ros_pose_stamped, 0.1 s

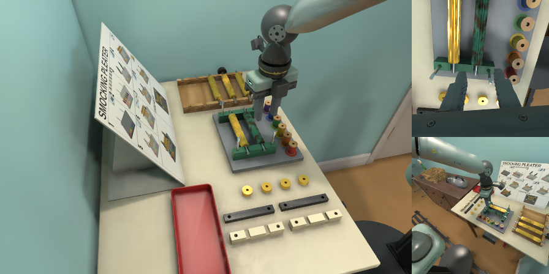R 496 -235 139, -1 0 -100, -98 -18 1, 34. Camera 761 275 612, -15 -69 -71, -98 22 -1
pose: {position: {x: 0.4957, y: -0.2352, z: 0.1391}, orientation: {x: 0.769, y: -0.639, z: -0.003, w: 0.001}}
gripper: {position: 0.0345}

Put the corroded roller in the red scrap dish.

pose: {position: {x: 0.5013, y: -0.2669, z: 0.1391}, orientation: {x: 0.717, y: -0.697, z: 0.002, w: 0.001}}
